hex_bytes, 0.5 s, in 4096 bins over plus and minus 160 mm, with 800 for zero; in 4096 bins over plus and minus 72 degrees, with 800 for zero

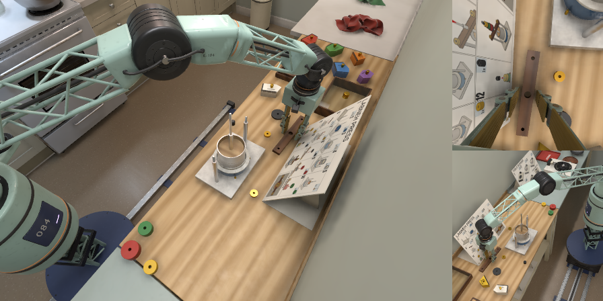R 255 798 631, 0 100 0, -78 0 62, 48. Base. Camera 1626, -3 83 56, 100 3 0

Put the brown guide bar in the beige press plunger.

8067FD7B4800800800DCE800800800
